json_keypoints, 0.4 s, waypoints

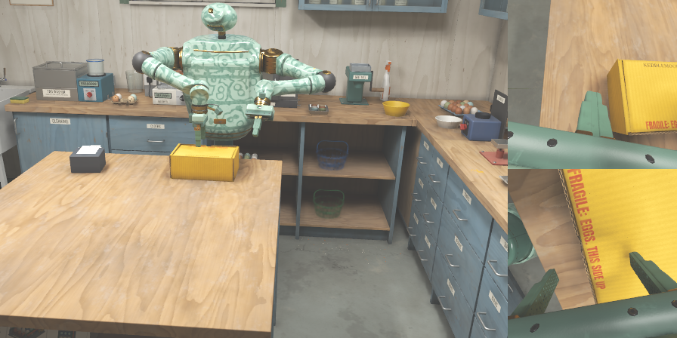R 463 -44 123, 0 0 -100, 100 -2 0, 100. L 509 189 175, 65 -15 -75, -24 -97 -1, 0. Base. Camera 2509 286 764, -94 -5 -35, -6 100 2
{"right": {"points": [462.6, -44.4, 243.0, 402.6, -42.6, 123.1, 522.5, -45.4, 123.0]}, "left": {"points": [430.9, 207.4, 264.4, 506.2, 179.6, 174.6, 511.0, 199.0, 174.9]}, "base": [0.0, 0.0, 0.000]}

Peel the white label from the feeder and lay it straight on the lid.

{"right": {"points": [444.1, -105.8, 271.4, 436.9, -104.8, 148.6, 490.2, -105.0, 157.4]}, "left": {"points": [481.2, 175.2, 294.2, 525.7, 123.2, 195.0, 539.1, 138.1, 195.3]}, "base": [-0.1, 0.0, 0.000]}
